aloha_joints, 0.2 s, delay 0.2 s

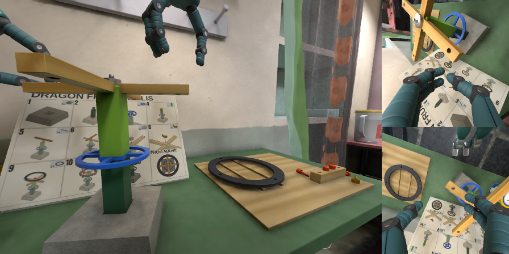R joints 127 75 -81 101 -60 104 143, 409 -229 345, 1 -4 -100, -5 100 -4, 80, tips 0 -53 146, 12 45 147, -12 44 147. L joints 130 38 -123 57 1 66 102, 579 -22 290, -4 -67 -74, 5 74 -68, 3, tips 0 11 145, 12 -10 146, -12 -9 146. Torso joints 471. Base. Head -40 6. Camera 178 -59 230, 76 -64 -11, -64 -76 0
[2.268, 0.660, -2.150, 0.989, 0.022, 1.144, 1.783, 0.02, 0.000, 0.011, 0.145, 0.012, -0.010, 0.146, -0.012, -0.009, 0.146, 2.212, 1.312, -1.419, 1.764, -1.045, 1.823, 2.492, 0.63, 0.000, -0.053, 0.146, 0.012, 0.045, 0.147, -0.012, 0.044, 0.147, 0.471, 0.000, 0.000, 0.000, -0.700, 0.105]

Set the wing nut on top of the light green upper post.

[2.269, 0.660, -2.151, 0.989, 0.021, 1.144, 1.784, 0.03, 0.000, 0.011, 0.145, 0.012, -0.010, 0.146, -0.012, -0.010, 0.146, 2.150, 1.612, -1.390, 1.917, -1.060, 1.863, 2.338, 0.39, 0.000, -0.039, 0.146, 0.012, 0.026, 0.147, -0.012, 0.026, 0.147, 0.471, 0.000, 0.000, 0.000, -0.699, 0.105]
